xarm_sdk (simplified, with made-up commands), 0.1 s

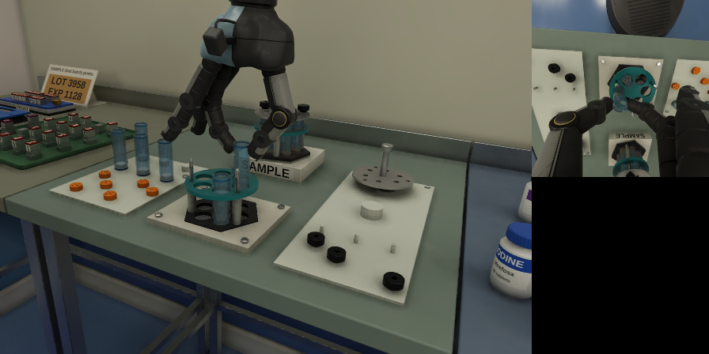R 408 -320 129, 1 6 -100, 23 97 6, 19, tips 0 -23 175, 30 103 173, 0 20 177, -30 95 177. Camera -119 -462 295, 91 18 -37, 21 -98 4
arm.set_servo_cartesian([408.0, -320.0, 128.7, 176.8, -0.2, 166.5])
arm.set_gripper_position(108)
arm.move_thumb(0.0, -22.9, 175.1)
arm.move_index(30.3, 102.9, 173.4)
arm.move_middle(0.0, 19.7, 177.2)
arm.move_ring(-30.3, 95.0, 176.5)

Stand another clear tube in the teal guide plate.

arm.set_servo_cartesian([408.1, -320.1, 105.6, 176.8, -0.2, 166.4])
arm.set_gripper_position(24)
arm.move_thumb(0.0, -12.4, 171.4)
arm.move_index(30.3, 107.8, 170.1)
arm.move_middle(0.0, 3.8, 171.3)
arm.move_ring(-30.3, 94.9, 176.6)
